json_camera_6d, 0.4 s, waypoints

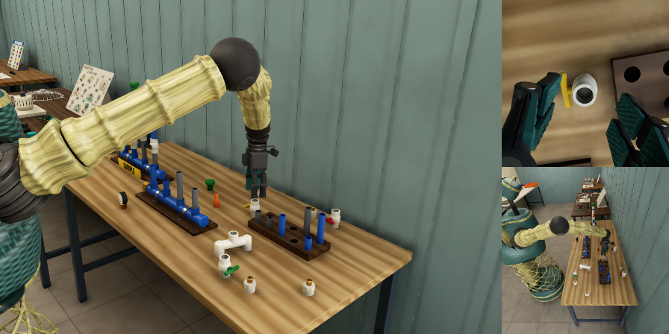R 17 77 1497, -3 93 37, 26 36 -90, 60. Base. Camera 720, 3 -93 -36
{"arm": {"position": [0.017, 0.077, 1.497], "rotation": [0.966, -0.068, 0.248, 0.256, 0.360, -0.897], "gripper": 0.060}, "base": [0.000, 0.000, 0.000]}

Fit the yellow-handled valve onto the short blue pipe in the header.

{"arm": {"position": [0.017, 0.079, 1.498], "rotation": [0.967, -0.076, 0.243, 0.254, 0.360, -0.898], "gripper": 0.060}, "base": [0.000, 0.000, 0.000]}
